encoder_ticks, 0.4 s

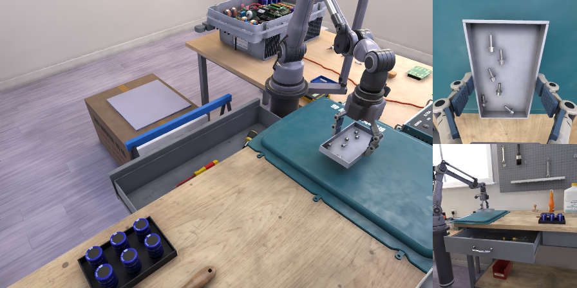R joints -20 17 116 -1 90 64, 425 146 228, 1 -2 -100, 71 71 0, 89. Camera 1103 -119 803, -74 -12 -66, -12 99 -4
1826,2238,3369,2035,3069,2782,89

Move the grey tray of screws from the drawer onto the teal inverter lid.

1800,2288,3440,2039,3071,2809,86
